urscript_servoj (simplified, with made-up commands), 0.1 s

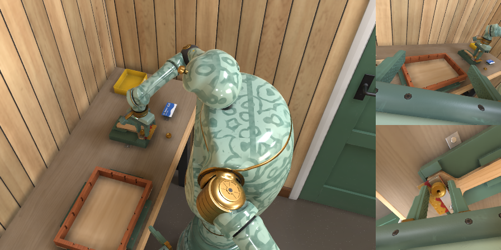R joints 40 60 -60 119 92 -103 -155, 351 -289 917, 0 0 -100, 86 -50 0, 34. L joints -65 41 47 139 -51 45 -97, 272 298 1129, 67 -72 -15, -73 -68 3, 110. Torso joints 418. Base. Camera 102 727 2138, 4 -66 -75, -100 -6 1
right: servoj([0.6978, 1.0548, -1.0551, 2.0731, 1.6019, -1.7948, -2.7021])
right: rq_move(177)
left: servoj([-1.1282, 0.7164, 0.8268, 2.4312, -0.8901, 0.7939, -1.6978])
left: rq_move(0)
set_torso([0.418])
set_base([0.000, 0.000, 0.0000])

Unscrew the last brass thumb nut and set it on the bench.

right: servoj([0.7038, 1.0490, -1.0581, 2.0658, 1.6118, -1.8044, -2.7037])
set_base([0.000, 0.000, 0.0001])
